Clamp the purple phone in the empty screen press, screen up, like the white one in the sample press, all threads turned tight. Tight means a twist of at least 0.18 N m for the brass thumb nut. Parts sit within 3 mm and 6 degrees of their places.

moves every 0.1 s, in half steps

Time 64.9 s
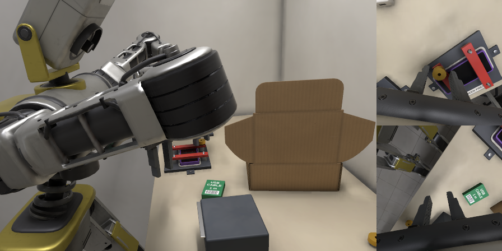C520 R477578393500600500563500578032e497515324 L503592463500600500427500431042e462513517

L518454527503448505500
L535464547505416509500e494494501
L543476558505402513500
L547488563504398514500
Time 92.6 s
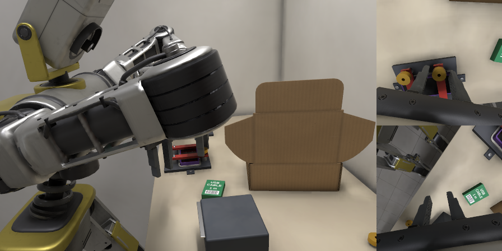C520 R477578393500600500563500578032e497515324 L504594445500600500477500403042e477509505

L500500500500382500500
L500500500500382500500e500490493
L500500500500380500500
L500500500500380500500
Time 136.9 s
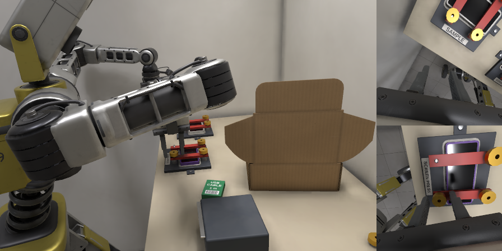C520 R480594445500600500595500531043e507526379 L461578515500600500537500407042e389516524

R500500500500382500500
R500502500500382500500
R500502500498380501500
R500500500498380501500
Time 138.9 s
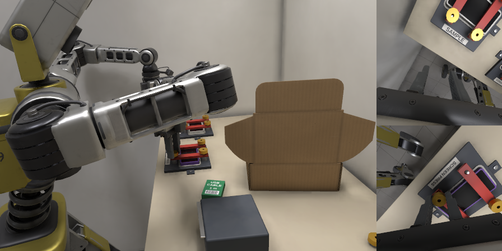C520 R480594444500600500560500580027e508528379 L461578515500600500537500407042e389516524

R500500500500618500500
R500500500500618500500e497484502
R501500502500620500500
R501500502500620500500
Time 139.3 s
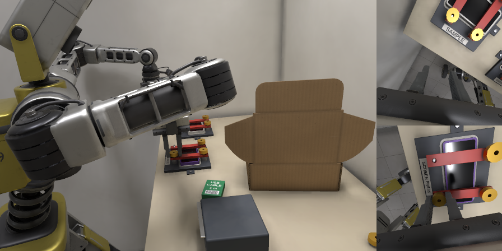C520 R480594444500600500600500503027e507525379 L461578515500600500537500407042e389516524

R501500502500620500500
R501500502499620498500
R501500502499618498500
R501500502500618500500
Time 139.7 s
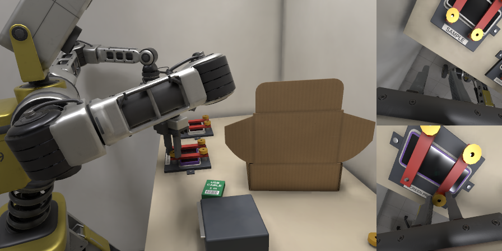C520 R480594444500600500565500424027e507523379 L461578515500600500537500407042e389516524

R501500502499620498500
R501500502499620498500
R501500502500620500500e493480504
R501500502500620500500
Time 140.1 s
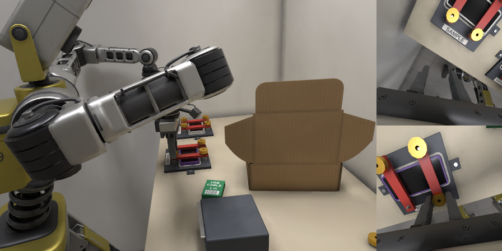C520 R480594444500600500481500402027e506519380 L461578515500600500537500407042e389516524

R500500500499620498500
R500500500499612498500
R500500500500570500490
R502500499500526500500
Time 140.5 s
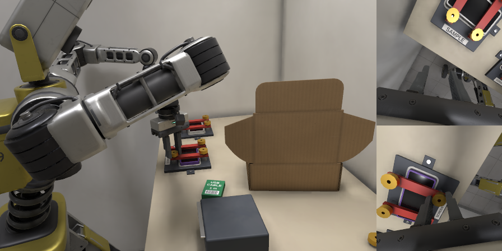C520 R480594445500600500420500440027e504516381 L461578515500600500537500407042e389516524

hold
hold
hold
hold
R500500500500450500516
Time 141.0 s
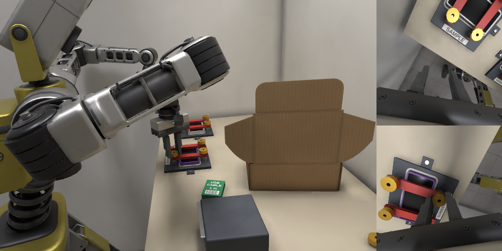C520 R480594445500600500421500439026e504516381 L461578515500600500537500407042e389516524

R500500500500400500500
R500500500500384500500
R500500500500382500500
R500500500500382500500
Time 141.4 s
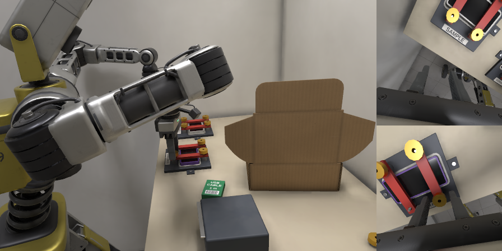C520 R480594445500600500496500400042e506520380 L461578515500600500537500407042e389516524

R500500500500382500500
R500500500500382500500
R500500500500384500500
R500500500500384500500
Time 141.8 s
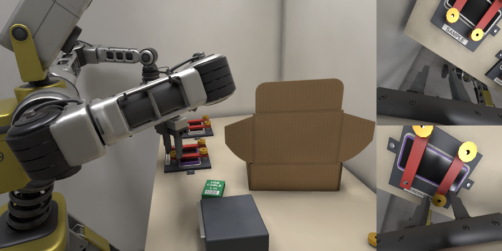C520 R480594445500600500574500433042e507523379 L461578515500600500537500407042e389516524

R500500500500398500477e502506499
R498500501500476500500
R500500500500562500500
R500500500500604500500
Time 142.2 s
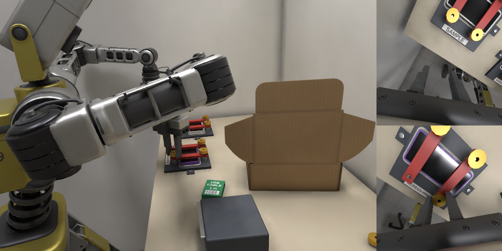C520 R480594445500600500574500432028e507523379 L461578515500600500537500407042e389516524

R500500500500606500500
R500500500500580500500
R500500500500552500500
R500500500500498500500
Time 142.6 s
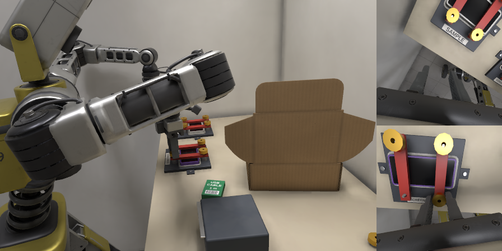C520 R480594445500600500532500405027e507522379 L461578515500600500537500407042e389516524

hold
R500500500500492500490
hold
hold
R500500500500530500500
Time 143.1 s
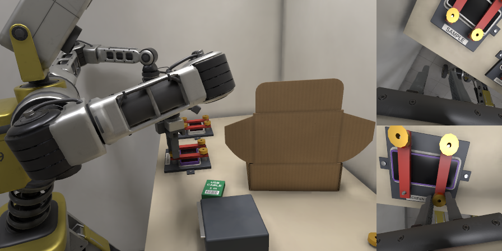C520 R480594444500600500540500408026e507522379 L461578515500600500537500407042e389516524

R500500500500558500500
R500500500500572500500
R500500500500574500500
R500500500500572500500
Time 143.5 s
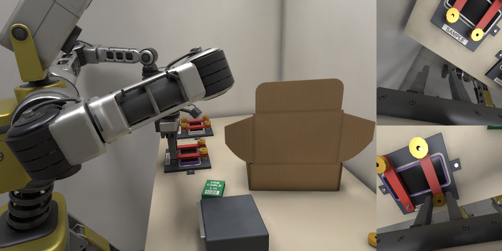C520 R480594444500600500487500401028e506521380 L461578515500600500537500407042e389516524

R500500500500566500500
R500500500500542500500
hold
hold
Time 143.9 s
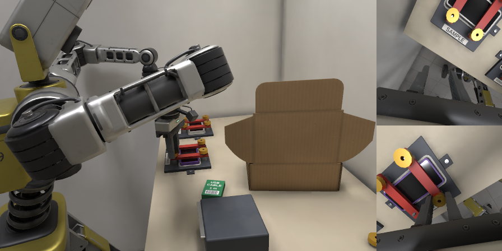C520 R480594444500600500463500407026e506519380 L461578515500600500537500407042e389516524

R500500500500502500500
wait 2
R500500500500512500500
R500500500500524500500
R500500500500530500500
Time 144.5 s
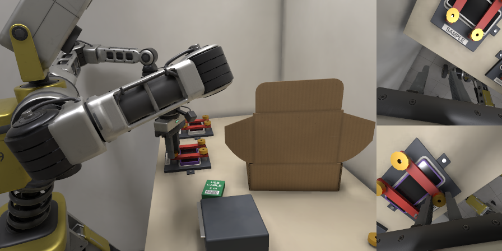C520 R480594444500600500454500411026e506519380 L461578515500600500537500407042e389516524

R500500500500528500500
R500500500500518500500
hold
hold
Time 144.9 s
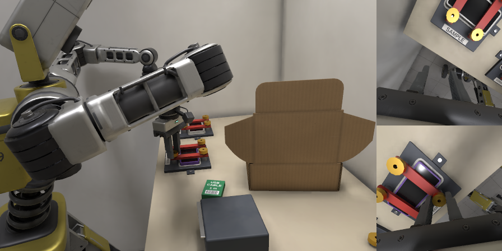C520 R480594444500600500446500416027e506519380 L461578515500600500537500407042e389516524

R500500500500502500516
hold
hold
hold
R500496500
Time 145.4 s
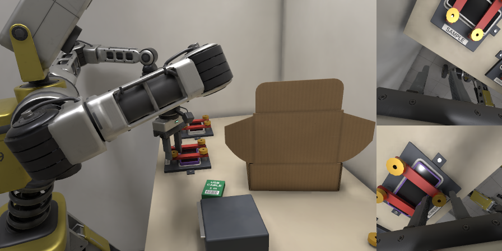C520 R480594444500600500445500417043e506519380 L461578515500600500537500407042e389516524

R500474500
R502448496500500500503
R510430473
R520426447
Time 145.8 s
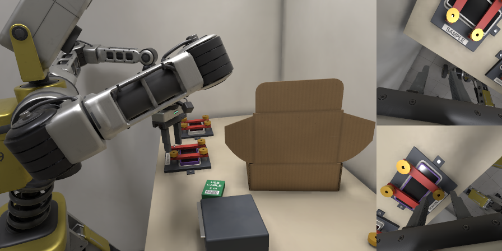C520 R481584442500600500445500417046e506514376 L461578516500600500537500407042e389516524

R530442417
R537466397
R541486388
R541498385e501500376
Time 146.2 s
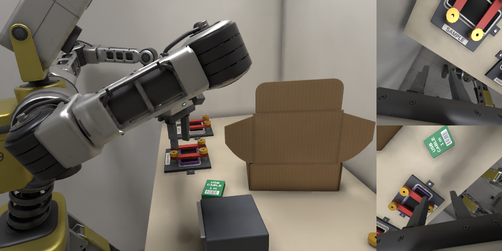C520 R489575421500600501445501417046e509510353 L461578515500600500537500407042e389516524

R541502385
R541500385
R543502384
R547502386497498499500
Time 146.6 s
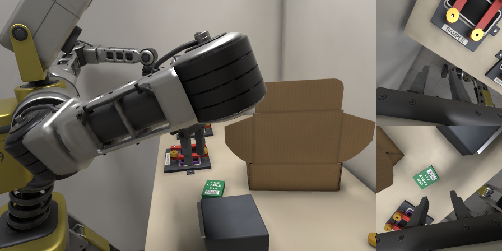C520 R497575399500600501445501417046e505513324 L461578515500600500537500407042e389516524

R557502392497486499500
R569502401498470501500
R584502413498450501500
R598500426499434498500e473522458
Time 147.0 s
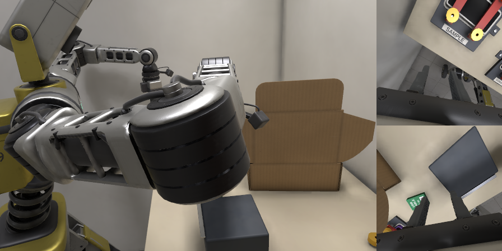C520 R512575375500600501464501407046e496522305 L461578515500600500537500407042e389516524

R610500442499426498500e490506487
R615502455497422499500
R619502462497422499500
R621502466499424498500
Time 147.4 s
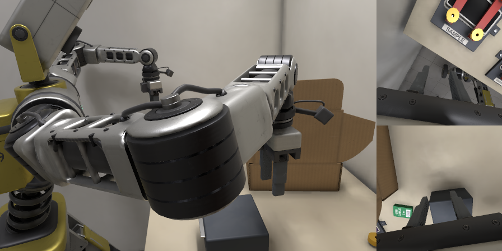C520 R536575364499600500520500402046e497523305 L461578515500600500537500407042e389516524

R622500467499424498500
R621502468499422498500
R617510470499424498500
R613520471501426497500
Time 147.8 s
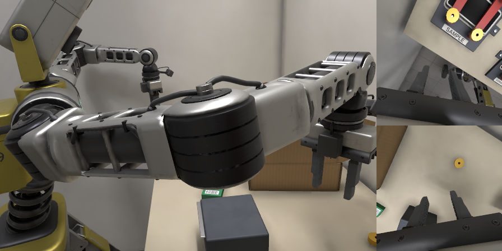C520 R562576357499600500569501428046e504524315 L461578515500600500537500407042e389516524

R599540474501428497500
R581562480499432498500
R553566487499446498500
R525556495499460498500
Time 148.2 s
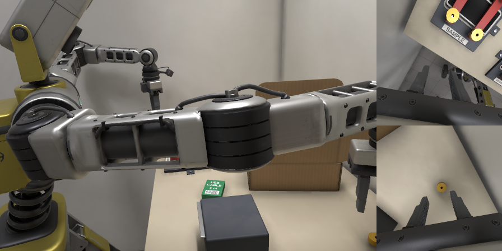C520 R579587353499600501595501468046e511531330 L461578516500600500537500407042e389516524

R509532499498478497500
hold
hold
R500500500500500500500
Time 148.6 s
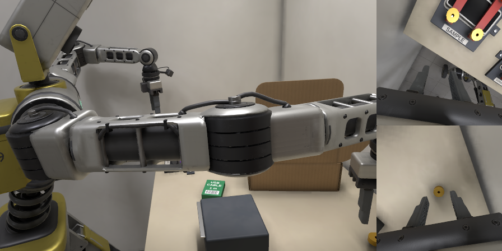C520 R580591353500600500598500478046e511532330 L461578515500600500537500407042e389516524

hold
R500502500500500500497
R499516498
R499532498
R499540498
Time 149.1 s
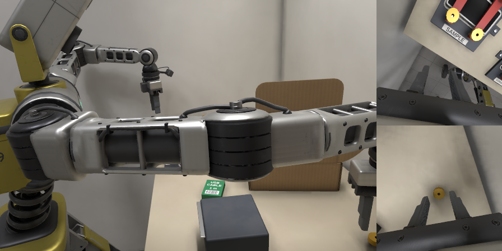C520 R580595352500600500597500478043e511534330 L461578515500600500537500407042e389516524

R500540500
R498532501
R500522500
R500512500
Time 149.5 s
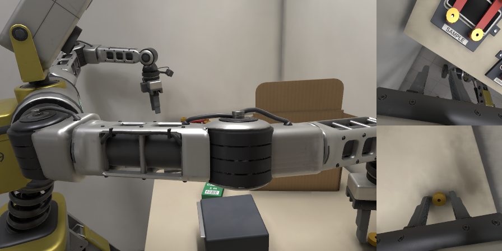C520 R579602352500600500597500478043e511537330 L461578515500600500537500407042e389516524

R500504500
hold
R500500500500500500477
hold
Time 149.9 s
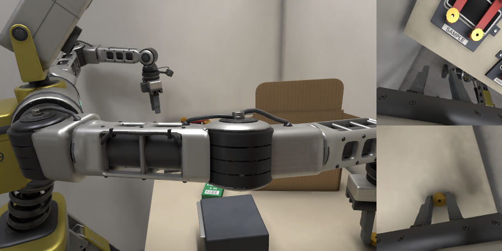C520 R579602352500600500597500478027e511537330 L461578515500600500537500407042e389516524

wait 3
R500500500500500500490
hold
hold
R500474500500492500500
R498446501500482500500
R489420504500464500500
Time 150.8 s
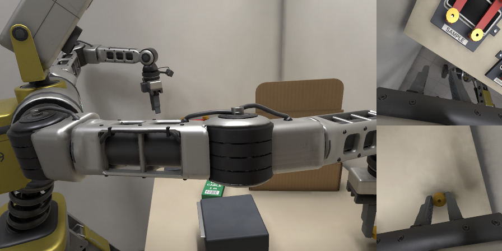C520 R579596352500600500599500484027e511535330 L461578515500600500537500407042e389516524

R474408511500448500500e487450470
R449412521501440502500
R425430530501438502500
R408456538500438500500
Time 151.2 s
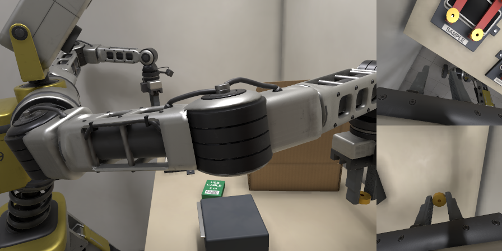C520 R569578357501600500596499527027e507526320 L461578515500600500537500407042e389516524

R398478544498438501500
R392494545499438503500
R392500545501438502500
R394500544501438502500
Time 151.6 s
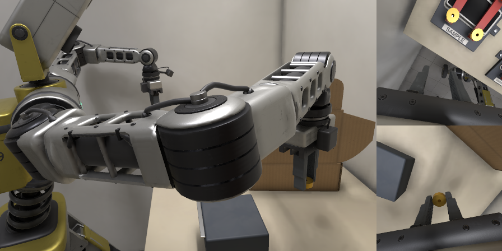C520 R546575366501600500573499568027e501525310 L461578515500600500537500407042e389516524

R393500547499438503500e489496486
R393502547499438503500e494492494
R394502549501436502500
R398502556501436502500
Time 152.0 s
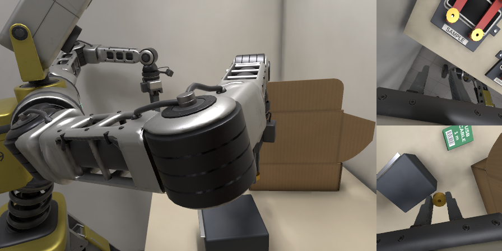C520 R523575376501600500534500594027e499524308 L461578515500600500537500407042e389516524

R401502565499438503500
R411502578499438503500
R425500589501438502500e537478578
R437500598501438502500e538478596
